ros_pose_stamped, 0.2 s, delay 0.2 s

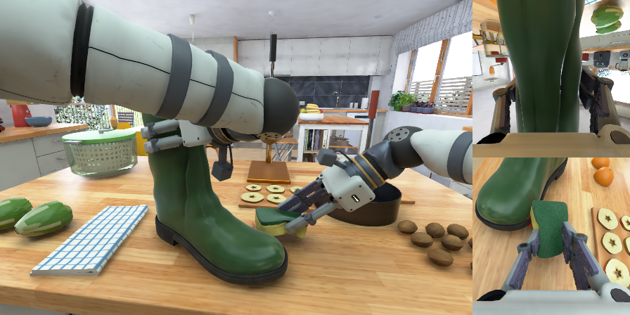R 573 -46 952, 10 74 -67, 97 7 22, 35. L 560 190 1113, 57 78 -26, -81 59 0, 83. Camera 157 12 1187, 96 13 -26, 14 -99 0
right_pose: {position: {x: 0.5735, y: -0.0465, z: 0.9518}, orientation: {x: -0.588, y: -0.699, z: -0.344, w: 0.218}}
right_gripper: {position: 0.0353}
left_pose: {position: {x: 0.5599, y: 0.1898, z: 1.1126}, orientation: {x: -0.359, y: 0.707, z: 0.276, w: 0.543}}
left_gripper: {position: 0.0829}

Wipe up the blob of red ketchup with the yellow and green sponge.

right_pose: {position: {x: 0.5810, y: -0.0288, z: 0.9510}, orientation: {x: -0.588, y: -0.699, z: -0.345, w: 0.216}}
right_gripper: {position: 0.0322}
left_pose: {position: {x: 0.5598, y: 0.1907, z: 1.1126}, orientation: {x: -0.359, y: 0.707, z: 0.276, w: 0.543}}
left_gripper: {position: 0.0782}
